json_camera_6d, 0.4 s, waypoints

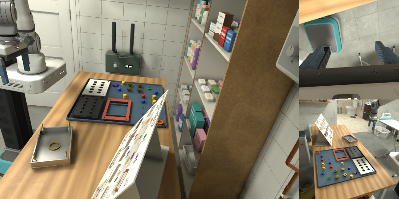R -517 -101 850, -10 86 50, -17 48 -86, 110. Base. Camera 614, 10 -86 -50
{"arm": {"position": [-0.517, -0.101, 0.850], "rotation": [0.980, 0.173, -0.100, -0.172, 0.480, -0.860], "gripper": 0.110}, "base": [0.000, 0.000, 0.000]}

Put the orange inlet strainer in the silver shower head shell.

{"arm": {"position": [-0.517, -0.101, 0.850], "rotation": [0.980, 0.173, -0.100, -0.172, 0.480, -0.860], "gripper": 0.110}, "base": [0.008, 0.001, 0.012]}
